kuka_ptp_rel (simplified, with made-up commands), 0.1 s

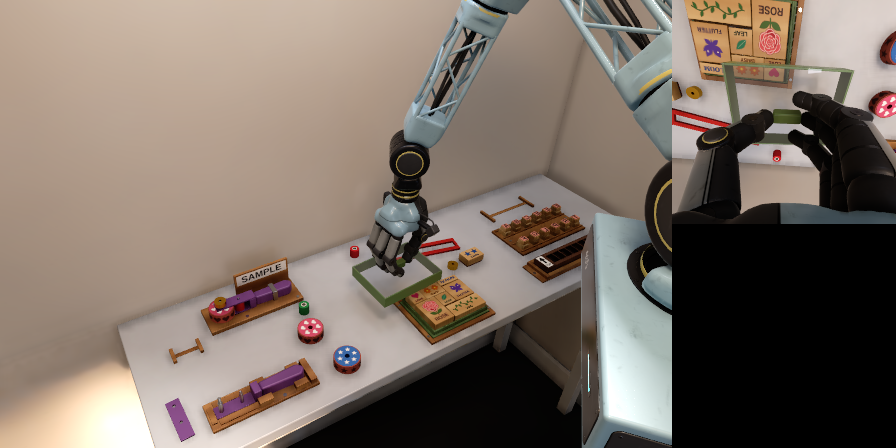R joints 57 58 22 114 -63 20 -38, 499 -353 127, 1 0 -100, 59 81 1, 35, tips 0 -26 175, 30 19 176, 0 32 179, -30 18 176. Torso joints 777. Base. Camera 303 582 915, 29 -76 -59, -94 -35 0

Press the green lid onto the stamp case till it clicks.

PTP_REL {A1 0.23, A2 -0.68, A3 -1.81, A4 1.95, A5 -2.25, A6 -1.99, A7 1.99}
GRIP(20.1)
SET_middle({middle_x 0.0, middle_y -1.1, middle_z 0.1})
